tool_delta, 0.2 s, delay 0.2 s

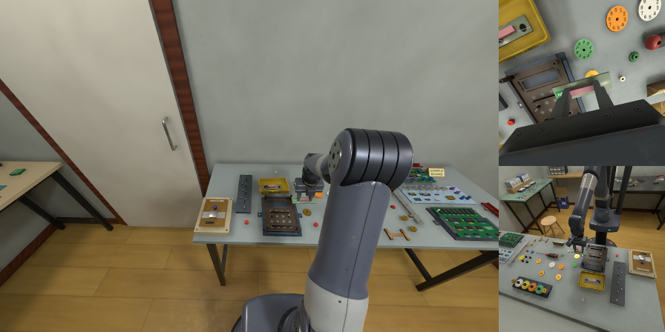R 254 606 493, 5 100 8, 100 -5 -3, 43. Base. Camera 1505, 0 64 77, 100 0 0

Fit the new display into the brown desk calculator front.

R524408512501503500493 B500500500
